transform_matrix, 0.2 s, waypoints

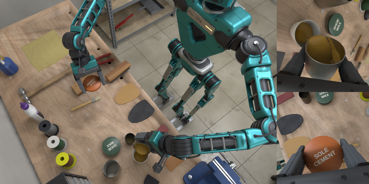R 601 -71 186, 7 42 -91, 99 -17 0, 77. L 557 236 108, 33 -51 -80, 22 -78 59, 70. Camera 680 352 925, -26 -35 -90, -81 59 1
right matrix: 0.152 0.986 0.069 0.601 0.894 -0.167 0.415 -0.071 0.421 -0.002 -0.907 0.186; gripper: 0.077
left matrix: 0.917 0.221 0.332 0.557 0.371 -0.779 -0.505 0.236 0.147 0.587 -0.796 0.108; gripper: 0.070

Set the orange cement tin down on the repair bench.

right matrix: 0.145 0.987 0.065 0.601 0.897 -0.159 0.412 -0.071 0.417 -0.002 -0.909 0.186; gripper: 0.067
left matrix: 0.899 0.171 0.402 0.558 0.358 -0.817 -0.453 0.237 0.251 0.551 -0.796 0.110; gripper: 0.060
